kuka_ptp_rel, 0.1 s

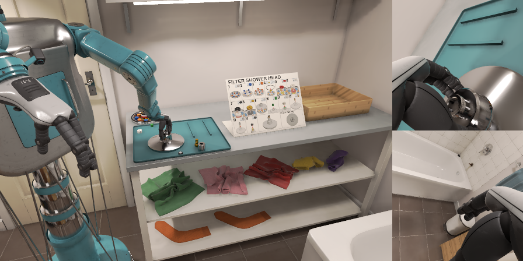R joints 67 32 -34 107 43 -109 39, 524 -216 1229, 0 0 -100, 100 0 0, 96, tips 15 -12 123, 21 106 124, 4 106 125. L joints 82 -8 147 115 8 -24 -77, 217 477 853, 0 0 -100, 17 -99 0, 51, tips 15 -12 124, 24 -78 125, 6 -77 125. Torso joints 430. Base. Camera 898 -427 1465, -43 77 -47, 88 48 -3

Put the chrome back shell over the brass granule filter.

R: PTP_REL {A1 -0.02, A2 0.03, A3 0.02, A4 0.05, A5 0.02, A6 -0.01, A7 0.01}
L: PTP_REL {A1 2.06, A2 0.83, A3 -0.09, A4 2.20, A5 -1.23, A6 -0.45, A7 0.13}
L: GRIP(35.7)
